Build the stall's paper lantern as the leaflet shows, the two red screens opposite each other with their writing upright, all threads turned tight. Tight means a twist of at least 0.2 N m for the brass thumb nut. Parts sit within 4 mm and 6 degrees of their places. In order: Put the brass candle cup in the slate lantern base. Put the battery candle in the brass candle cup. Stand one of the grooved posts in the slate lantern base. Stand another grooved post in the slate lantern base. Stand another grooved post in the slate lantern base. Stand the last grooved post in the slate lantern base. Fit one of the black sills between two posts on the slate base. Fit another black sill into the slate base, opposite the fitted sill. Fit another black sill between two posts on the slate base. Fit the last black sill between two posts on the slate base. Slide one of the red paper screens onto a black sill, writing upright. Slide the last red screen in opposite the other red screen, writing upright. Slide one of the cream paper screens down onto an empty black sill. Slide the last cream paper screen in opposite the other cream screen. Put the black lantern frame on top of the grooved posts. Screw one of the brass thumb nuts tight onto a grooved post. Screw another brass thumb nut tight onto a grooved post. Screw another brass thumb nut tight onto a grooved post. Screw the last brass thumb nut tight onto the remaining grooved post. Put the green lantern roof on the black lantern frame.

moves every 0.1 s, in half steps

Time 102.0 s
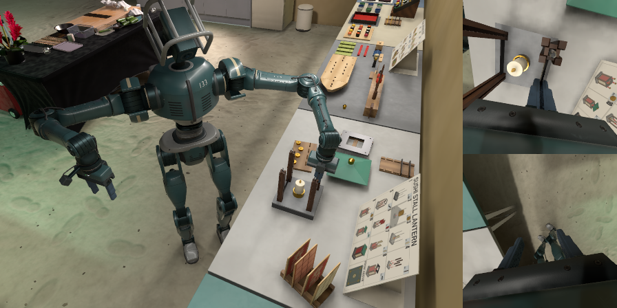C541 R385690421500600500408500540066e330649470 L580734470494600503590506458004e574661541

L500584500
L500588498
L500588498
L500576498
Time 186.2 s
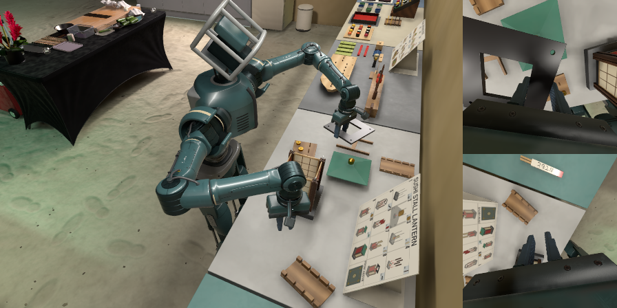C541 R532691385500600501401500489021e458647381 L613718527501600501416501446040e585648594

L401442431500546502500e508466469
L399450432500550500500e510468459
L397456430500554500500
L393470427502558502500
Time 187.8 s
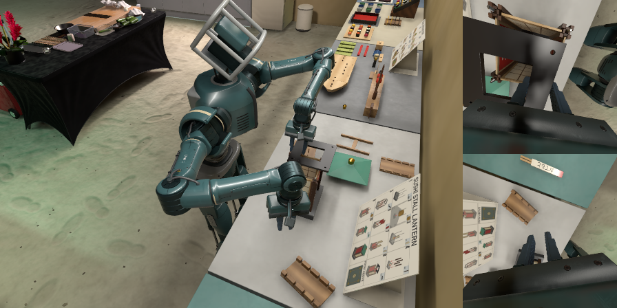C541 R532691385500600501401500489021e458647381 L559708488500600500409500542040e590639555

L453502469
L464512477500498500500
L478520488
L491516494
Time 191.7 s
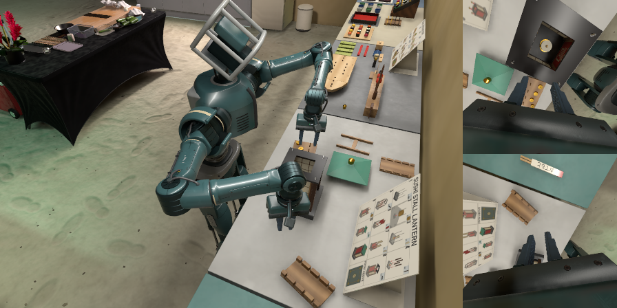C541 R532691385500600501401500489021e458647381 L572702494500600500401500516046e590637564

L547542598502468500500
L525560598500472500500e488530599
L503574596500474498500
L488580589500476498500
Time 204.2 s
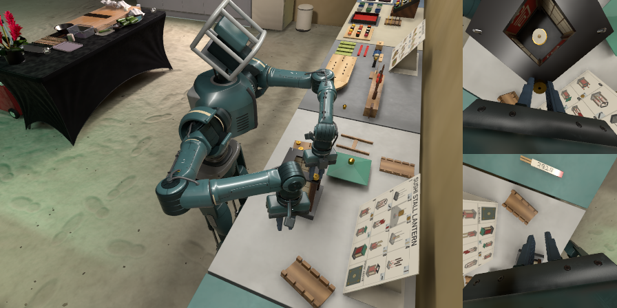C541 R532691385500600501401500489021e458647381 L573714456500600499599500512024e586651530

hold
hold
hold
L498498498500474500500
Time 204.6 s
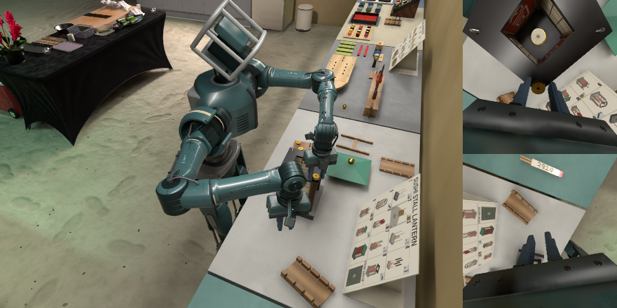C541 R532691385500600501401500489021e458647381 L573714456501600499599499512035e586651530

L498498498500428500500e498490500
L500498498500396502500
L500500498500386502500e498488500
L500500498498382500500
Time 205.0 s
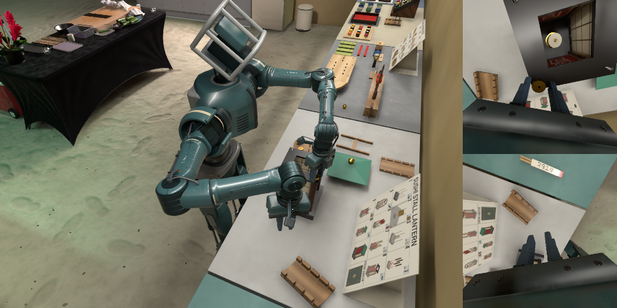C541 R532691385500600501401500489021e458647381 L573714455500600499571501570035e585649530

L500500500500384500500
L500500502500384500500e498490500
L500500500500382500500
L498500500500382500500
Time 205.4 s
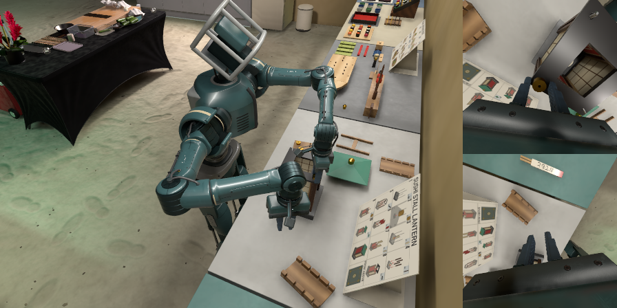C541 R532691385500600501401500489021e458647381 L573714455501600499494501600035e585647529

L500500500500384502500e498490500
L500500500498384502500
L500500500500384500500e496484499
L500500500500382500500
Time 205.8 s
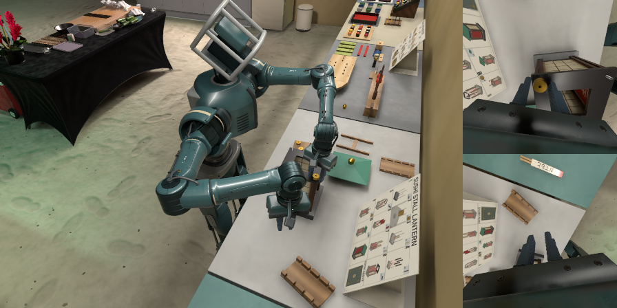C541 R532691385500600501401500489021e458647381 L573714456501600499421501561035e584645529

L500500500500382500500
L500500500500384502500e496488497
L500500500500384502500
L500500500500382500500e492478497
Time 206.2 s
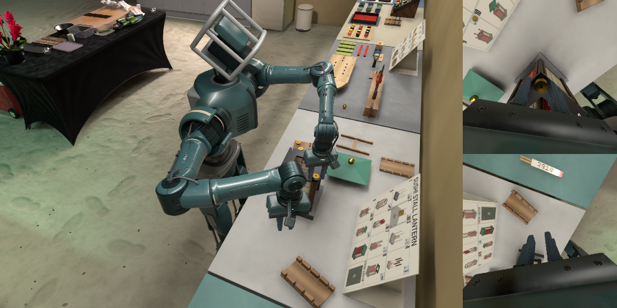C541 R532691385500600501401500489021e458647381 L573714455500600499402500480035e583642529

L498500500500382500500
L500498500498384500500
L500500500498382500500e494482499
L502500500500382502500
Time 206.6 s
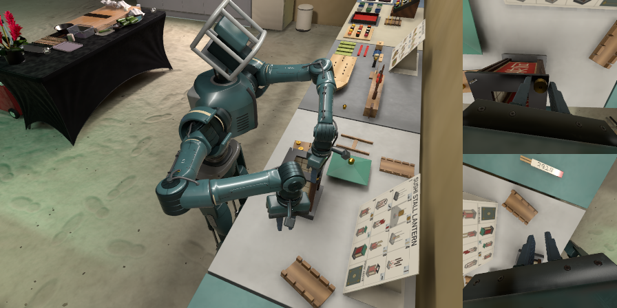C541 R532691385500600501401500489021e458647381 L573714456501600499451499413035e582638528

L500500500500382502500
L500502500500410500465e492484497
L498500500500454500500
hold
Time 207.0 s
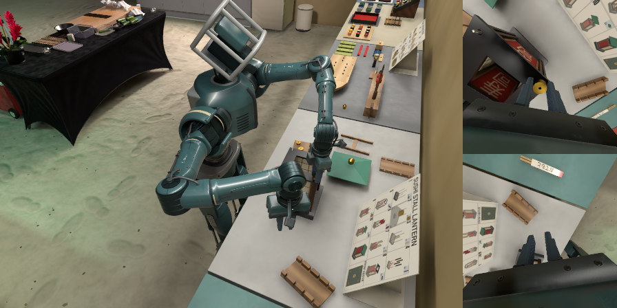C541 R532691385500600501401500489021e458647381 L573714455501600499512499401025e581635527

L500500502
hold
hold
L500500502500526500500
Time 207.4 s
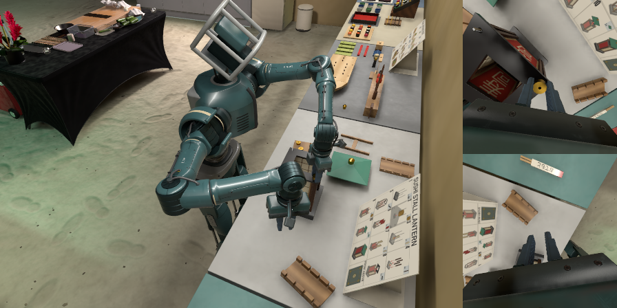C541 R532691385500600501401500489021e458647381 L573714455501600499512499401024e581635527

L500500502500574500500
L500500502500608500500e507514505
L500500502500618500500
L500500502500620498500
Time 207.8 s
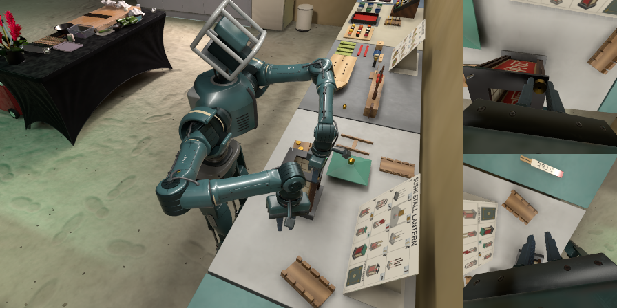C541 R532692385500600501401500489021e458647381 L573714455500600498440499420024e582638528

L500500502500622498500e508518503
L501500504502622500500
L501500504502620498500e505514505
L501500504502620498500
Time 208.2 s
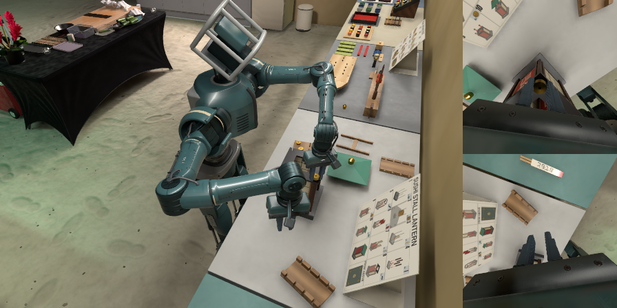C541 R532692385500600501401500489021e458647381 L573714455500600498400500495024e583642529

L501500504502620498500e504512503
L503500505500620498500
L503500505500620498500e504510503
L503500505500620498500
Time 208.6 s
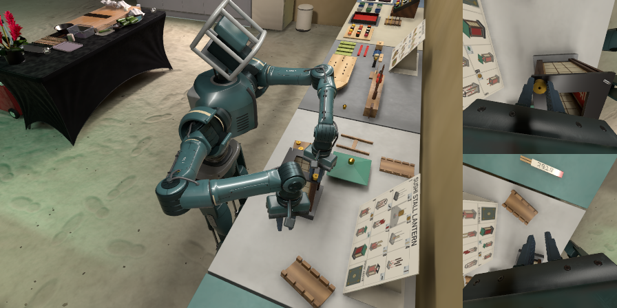C541 R532692385500600501401500489021e458647381 L572714455500600498424501565024e584645529

L506500503500620498500e502508500
L506500503501620496500
L506500503501622496500
L506500503500620498500e502504502
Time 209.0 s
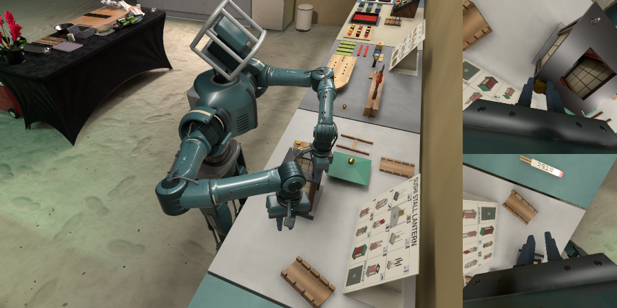C541 R532691385500600501401500489021e458647381 L572714455500600499501501600024e585648529

L506500501500620498500
L506500501500620498500
L506500501500620498500e502510500
L504500501500618498500
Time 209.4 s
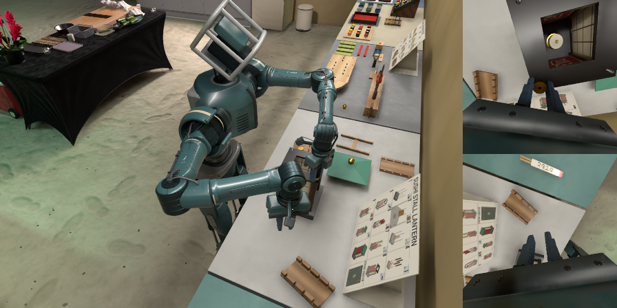C541 R532691385500600501401500489021e458647381 L572714456500600499584501555024e585650529

L504500499500620498500e501502504
L504500499500594498500
L504500499500548498500
hold
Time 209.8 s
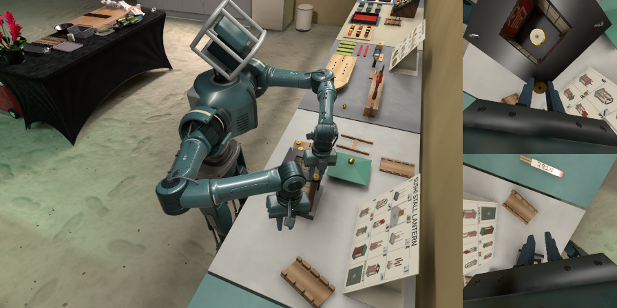C541 R532691385500600501401500489021e458647381 L573714456500600499600500504024e585651530

hold
hold
L502500498498498498511
hold
L502500500500500500500
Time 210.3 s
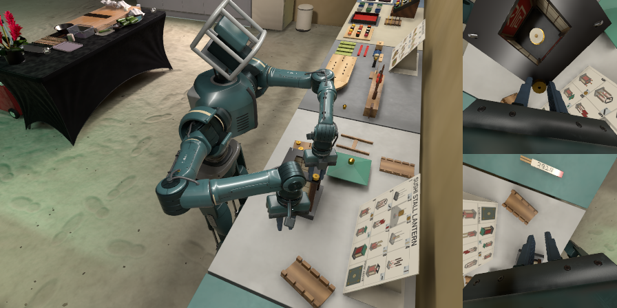C541 R532691385500600501401500489021e458647381 L573714455501600498600500504035e585651530

hold
L500500500500474500500
L500500500500428500500
L500500500500396500500e498494498
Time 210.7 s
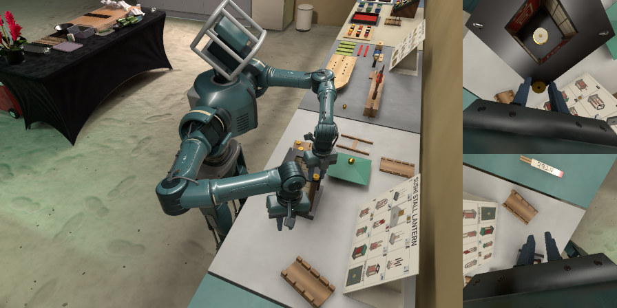C541 R532691385500600501401500489021e458647381 L573714455500600499596500527035e585651530

L500500500500384500500
L500500500500382500500e498488500
L500500500498382500500
L500500498498384500500e498488500
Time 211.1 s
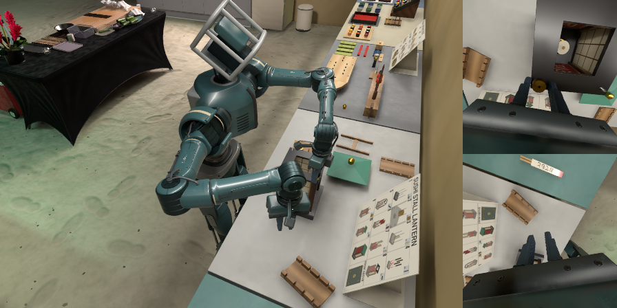C541 R532691385500600501401500489021e458647381 L573714455501600498543501590035e585649530

L500502500500382502500
L500500500500384502500e497488495
L500500500500382500500
L500498500500384500500
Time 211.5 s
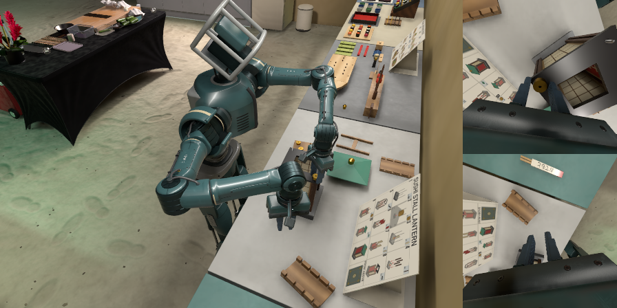C541 R532691385500600501401500489021e458647381 L573714455501600498470502595035e585646529

L500500500500384502500e498492500
L500500500500384502500
L500500500500382500500e494482497
L500500500500382500500
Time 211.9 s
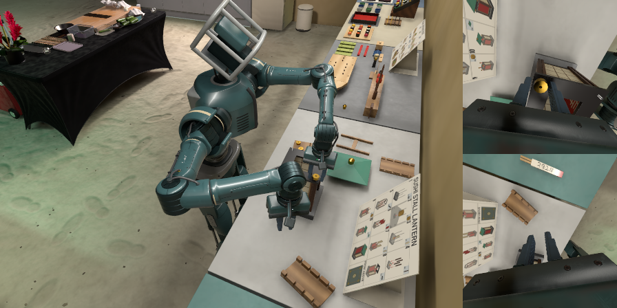C541 R532691385500600501401500489021e458647381 L573714455501600499405501530035e584644529

L498500500500384500500
L500500500500382500500e496486499
L500500500498384502500
L500500500498384502500e494482497
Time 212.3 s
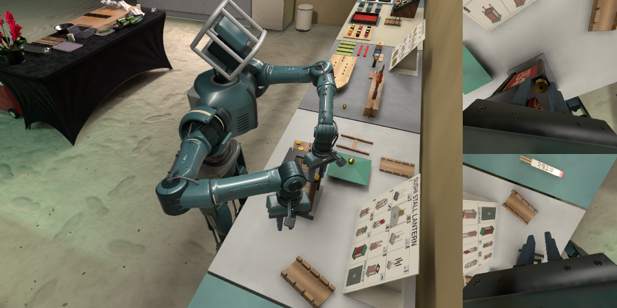C541 R532691385500600501401500489021e458647381 L573714455501600498415500448035e583641528

L500500500500384500500
L500498500500384500500
L500500500500382502500e492482497
L500500500500408502465
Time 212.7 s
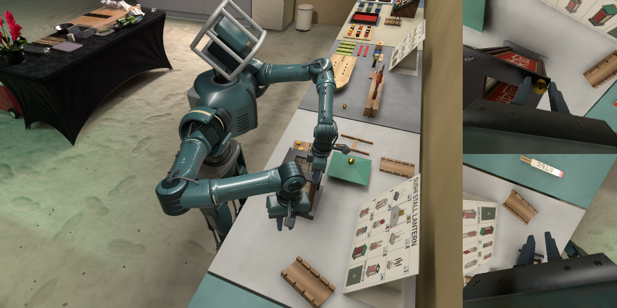C541 R532691385500600501401500489021e458647381 L573714455500600499484499401035e582637528

L500500500500454500500
hold
hold
hold
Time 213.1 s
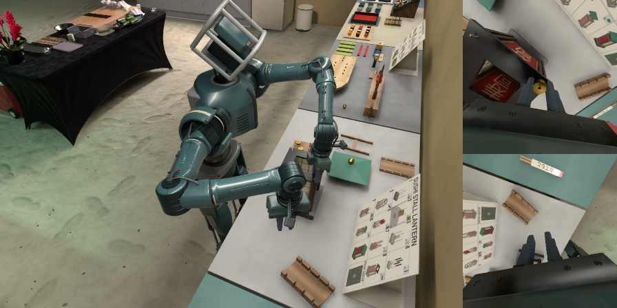C541 R532691385500600501401500489021e458647381 L573714455501600499504499400024e581636527

hold
L500500502500526500500
L500500502500572500500
L500500502500604500500e507514505
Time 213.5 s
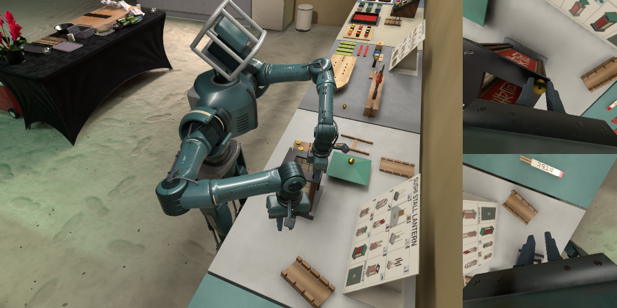C541 R532691385500600501401500489021e458647381 L573714455500600499472499404024e582638528

L500500502500616500500
L500500502500618498500
L499500504500618498500e506514503
L501500504502618498500
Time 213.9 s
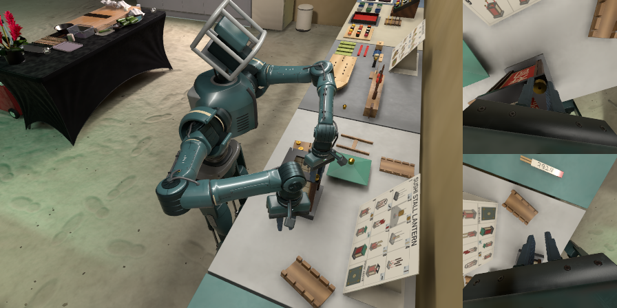C541 R532692385500600501401500489021e458647381 L573714455500600498409500458024e583641528

L501500504502618498500e504510503
L501500504502618498500
L503500505502618498500
L503500505500620498500e504510503
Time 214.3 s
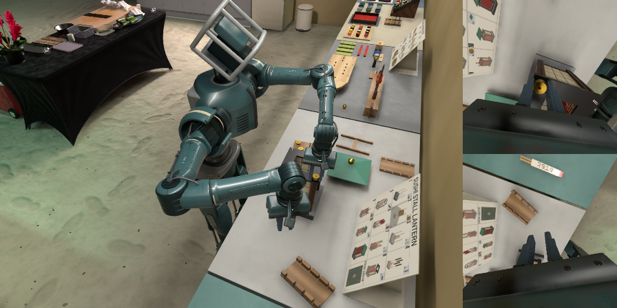C541 R532691385500600501401500489021e458647381 L573714455500600498405500531024e584645529

L503500505500618498500
L503500505500618498500
L506500503500618498500e502508500
L506500503500618498500
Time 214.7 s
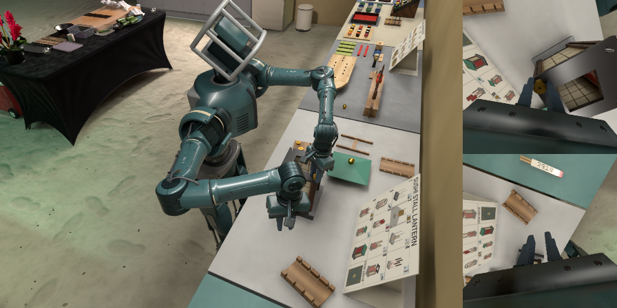C541 R532691385500600501401500489021e458647381 L572714455499600499472501596024e585647529

L506500503501616496500
L506500503498616498500e502504500
L506500501500618498500
L506500501500618498500
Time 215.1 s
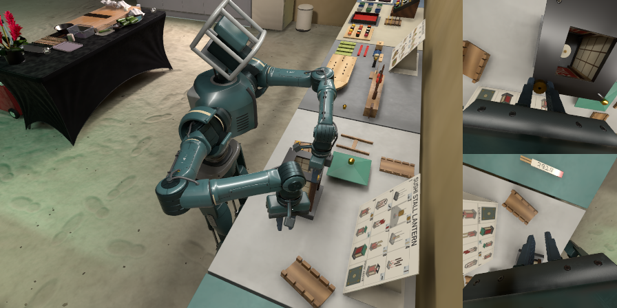C541 R532691385500600501401500489021e458647381 L572714455500600499554501584024e585649529

L506500501500618498500e502506502
L506500499500618498500
L504500499498618498500
L504500499498592498500e502504502
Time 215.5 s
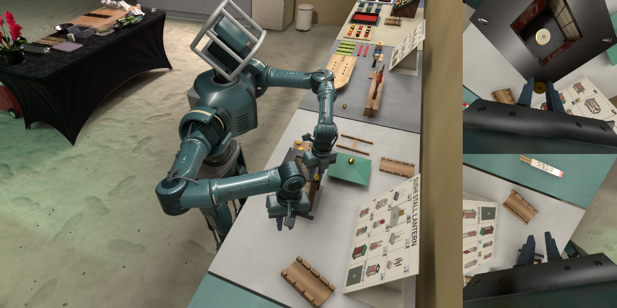C541 R532691385500600501401500489021e458647381 L573714456500600499597500525024e585651530

L504500499500546498500
hold
hold
L502500498500500500511
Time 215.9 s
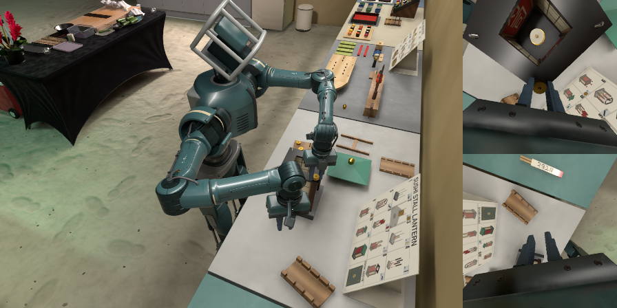C541 R532691385500600501401500489021e458647381 L573714456500600499600500505024e585651530

hold
hold
hold
L500500500500492498500
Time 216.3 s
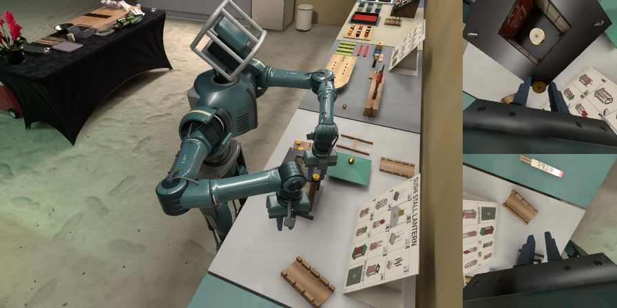C541 R532691385500600501401500489021e458647381 L573714455500600499600500505035e585651529

L500500500500452500500
L500500500498410500500
L502500500498388500500e500490502
L500500500500382500500
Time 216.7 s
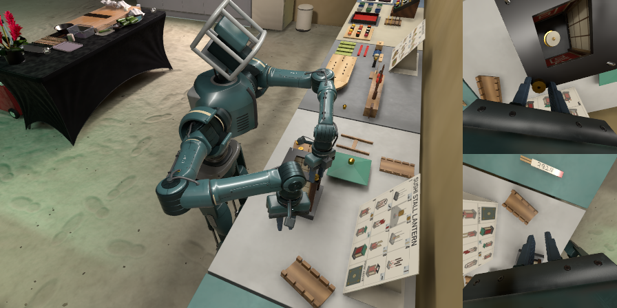C541 R532691385500600501401500489021e458647381 L573714455501600499577500564035e585650530

L500500500500382502500
L500500500500382502500e498488500
L500500500500384500500
L500500500500384500500
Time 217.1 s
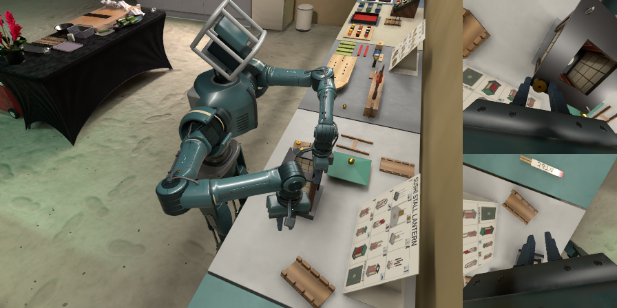C541 R532691385500600501401500489021e458647381 L573714455501600499512501599035e585648529

L500500500500382500500e498492500
L500500500500382500500
L500500500500382500500e496486497
L500500500498384502500
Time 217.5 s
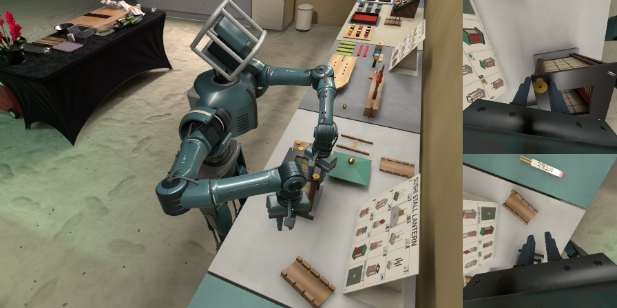C541 R532691385500600501401500489021e458647381 L573714455501600499425501566035e584646529

L500498500498384502500
L500500500500384500500e496486499
L500500500500382500500
L500500500500384502500e495484495
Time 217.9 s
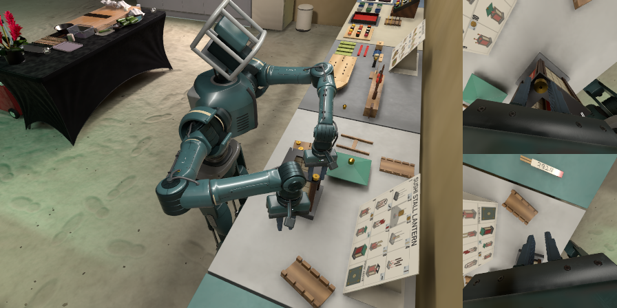C541 R532691385500600501401500489021e458647381 L573714455501600498401501487035e584643529

L500500500500384502500
L500500500500382500500
L500500500500382500500e494484497
L500500500500382500500
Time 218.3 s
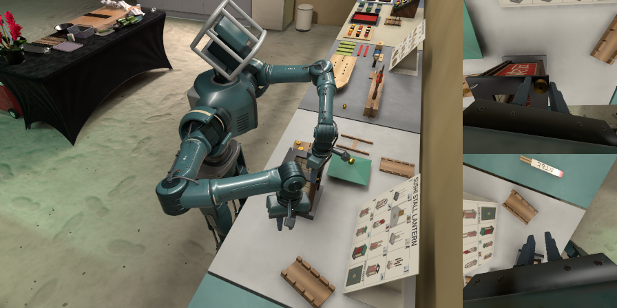C541 R532691385500600501401500489021e458647381 L573714455501600499436500423035e583640528

L500500500498384502500e492480497
L500502500498390502465
L500498500500430500500
L498498500500474500500
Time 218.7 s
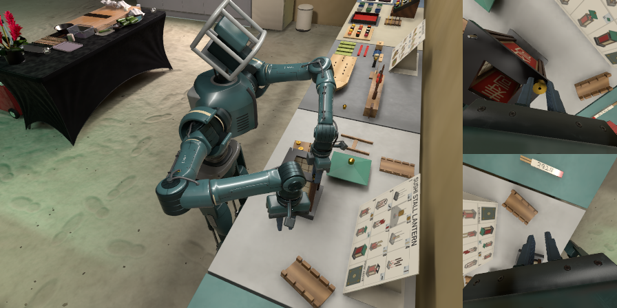C541 R532691385500600501401500489021e458647381 L573714455501600499505499400025e581637527

L500500502
L500500502500508500500
L500500502500548500500
L500500502500592500500e508516503
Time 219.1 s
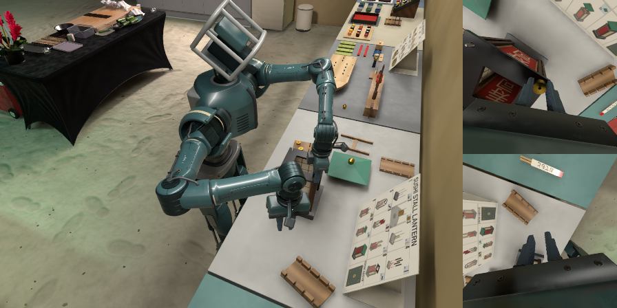C541 R532691385500600501401500489021e458647381 L573714455501600498483499402024e582638528

L500500502500614500500
L500500502500618500500e506514503
L500500502500620498500
L501500504500620498500
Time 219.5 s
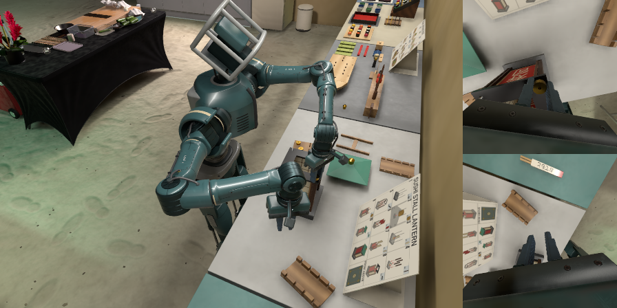C541 R532692385500600501401500489021e458647381 L573714455500600498414499448024e583641528

L501500504502618498500e506516503
L501500504502618498500
L501500504502618498500e502508500
L503500505502620498500
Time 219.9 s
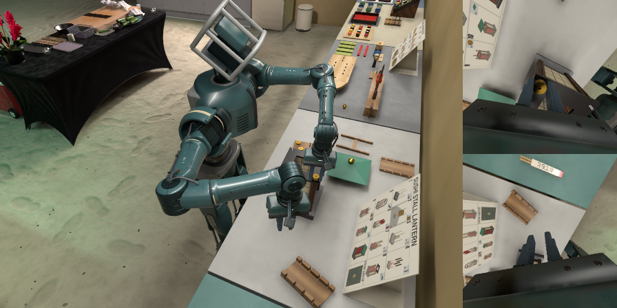C541 R532691385500600501401500489021e458647381 L573714455500600498405500531024e584645529

L503500505500620498500
L503500505500618498500e503508505
L505500505501620496500
L506500503501620496500
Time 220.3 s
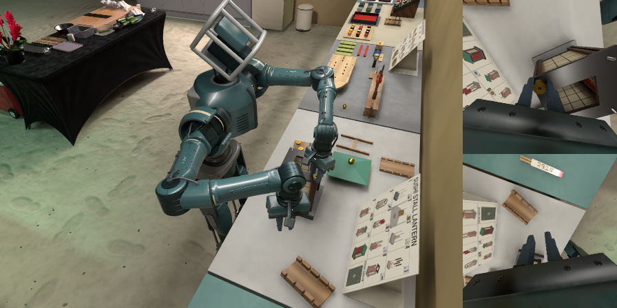C541 R532692385500600501401500489021e458647381 L572714455500600499462501592024e585647529

L506500503500618498500e502504502
L506498503500618498500
L506500501500618498500
L506498501500618498500e502506502
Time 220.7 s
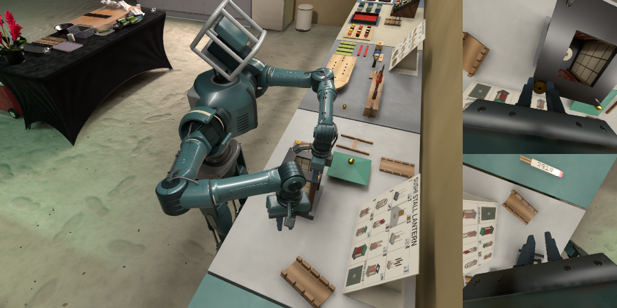C541 R532691385500600501401500489021e458647381 L572715455500600499544501590024e585649529

L506498501498618498500
L506498501498620498500
L504498499500618498500e502508502
L504498499500610498500
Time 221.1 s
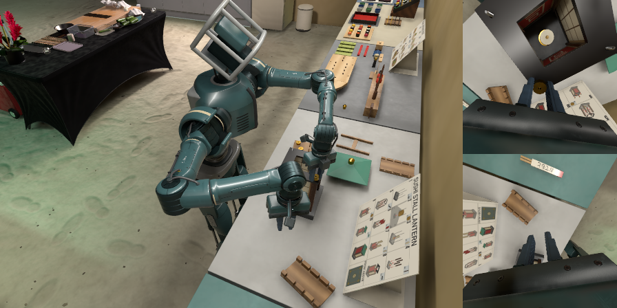C541 R532691385500600501401500489021e458647381 L573715456500600499597500526024e585651530

L504498499500572498500
hold
hold
hold
L502498498498500498511
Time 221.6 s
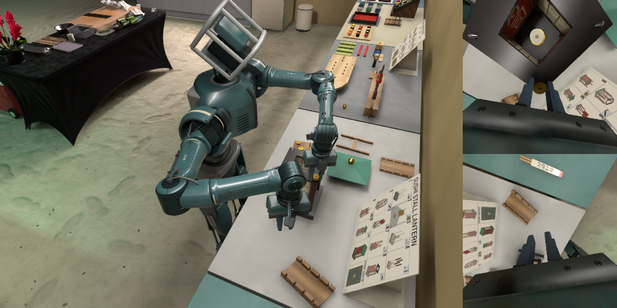C541 R532691385500600501401500489021e458647381 L573715456500600499600500504024e585652530

hold
hold
L500500500500500500500
L500502500500476500500e498494498
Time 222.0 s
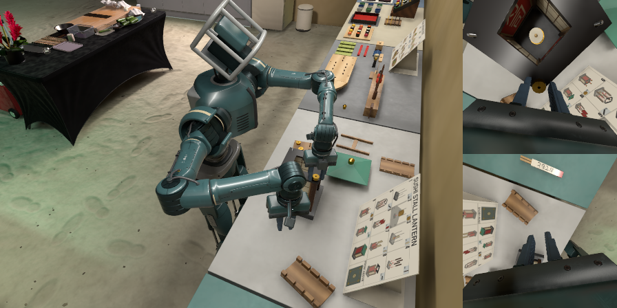C541 R532691385500600501401500489021e458647381 L573714455501600498600499504035e586652530

L500502500500430500500
L500502500500398502500e498492498
L500500500500386502500
L502500500500386500500
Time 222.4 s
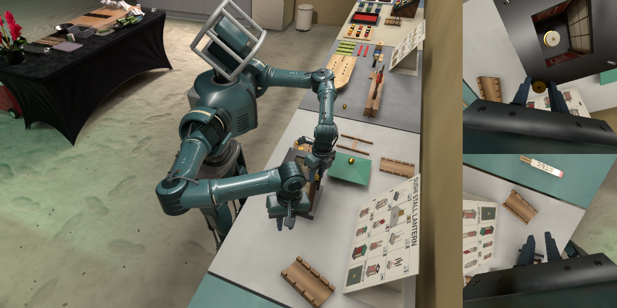C541 R532691385500600501401500489021e458647381 L573715455500600499578501563035e585650530

L500500500500386500500e498488500
L500500500500386500500
L500500500500386500500
L500500500500386500500e498492500
